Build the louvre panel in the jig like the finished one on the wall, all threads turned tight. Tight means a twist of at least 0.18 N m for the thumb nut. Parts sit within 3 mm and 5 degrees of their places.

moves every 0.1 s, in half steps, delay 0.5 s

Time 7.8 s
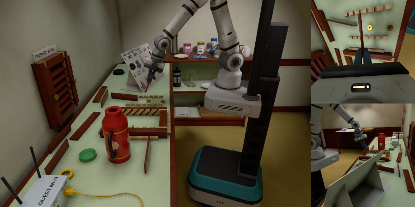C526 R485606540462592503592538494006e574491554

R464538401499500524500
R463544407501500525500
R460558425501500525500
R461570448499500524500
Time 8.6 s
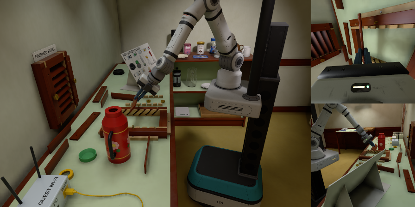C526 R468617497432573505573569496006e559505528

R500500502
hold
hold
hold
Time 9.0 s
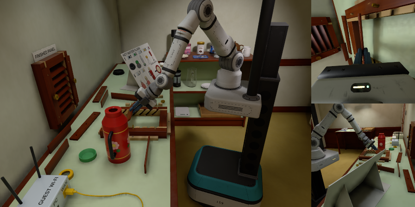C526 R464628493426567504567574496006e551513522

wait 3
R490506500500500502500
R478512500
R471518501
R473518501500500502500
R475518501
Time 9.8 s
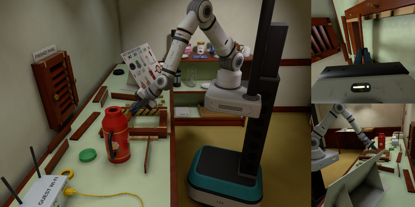C526 R463628494426567504567574496006e551513522

R475520501
R473524503
R469526502
R469526502
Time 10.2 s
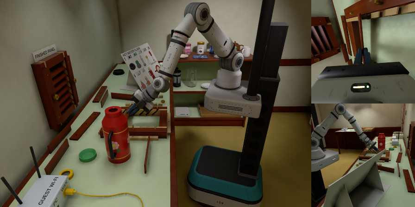C526 R458631494425566504566575496006e547517521

R473524501
R484514501
hold
hold
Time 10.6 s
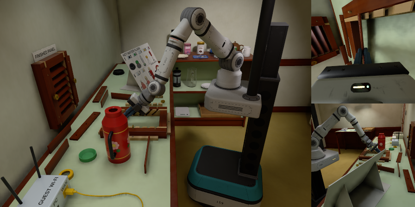C526 R451637494425566504566575496006e542523520

hold
R500500500500500500510
R500500500500500500508
hold
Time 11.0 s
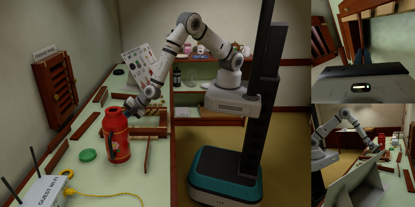C526 R448640494425566504566575496006e539526520

hold
hold
hold
hold
hold
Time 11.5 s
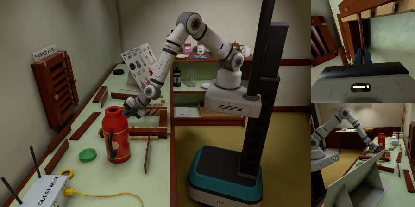C526 R448639494425566504566575496015e539526520

R516478499
R533454498500500498500
R533426498500500490500
R522410504500500482518
R510410520500498480500
R503426539500498480500
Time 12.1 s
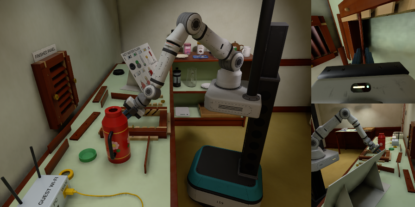C526 R449638494425566504566575496014e540525520

R480460563500498480500
R458492581498498479500
R446510589498498477500
R446512591500500478500
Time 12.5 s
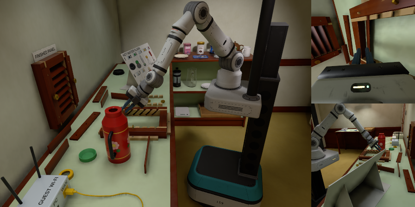C526 R455621496432574504573568496016e550512527

R446510589500500480500
R446506589500498480500
R448504590500498480500
R448502590500498480500
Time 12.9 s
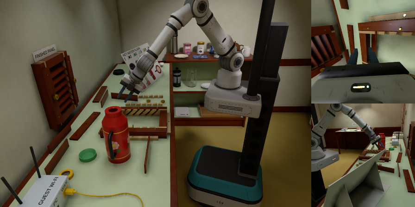C526 R448617512445583503583555497032e547510537

R448500590500498480500
R448498590500498480500
R448498590500498480500
R448498590500498480500
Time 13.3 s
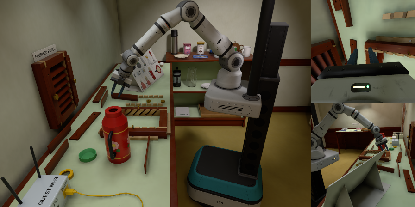C526 R435618533461592502592539497032e537516547

R449502586500498480500
R452508578500498482500
R467516557501500486500
R479520533500500492500
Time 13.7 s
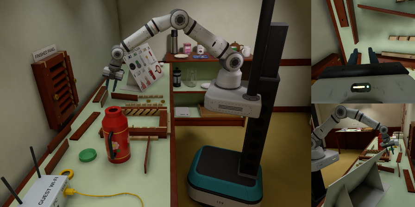C526 R425618550474596501596526498032e527528556

R491512513501500496500
hold
hold
R500500498
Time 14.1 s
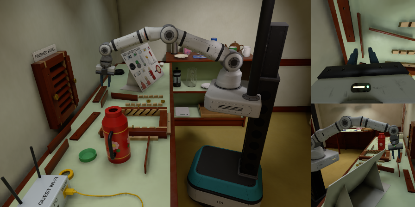C526 R416621567488599500599512499032e515549564

hold
hold
hold
hold
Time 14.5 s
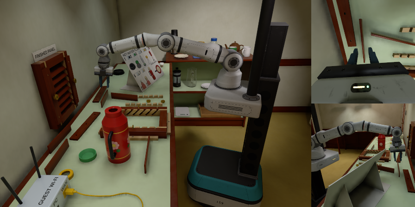C526 R415622568489599500599511499032e513555565

hold
R496522497498500500488
R493548495
R491564494
R493560497
R496548497
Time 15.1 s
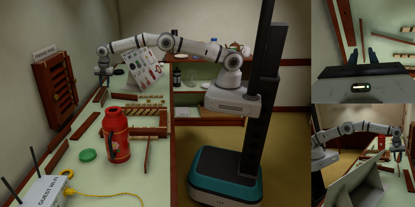C526 R415622568489599500599511499032e513555565

R496538499
R498522500
hold
hold
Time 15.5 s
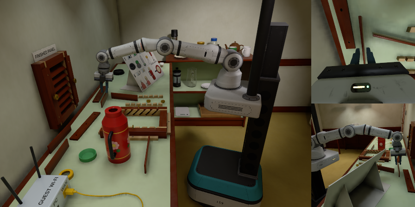C526 R413635567490599500599510499020e511563565

R500498500500500500480
hold
hold
hold
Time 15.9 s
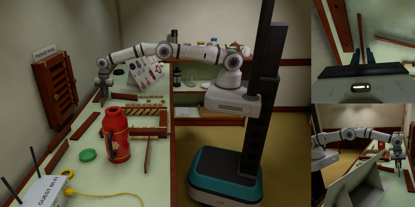C526 R413639567490599500599510499020e510567565

hold
hold
hold
hold
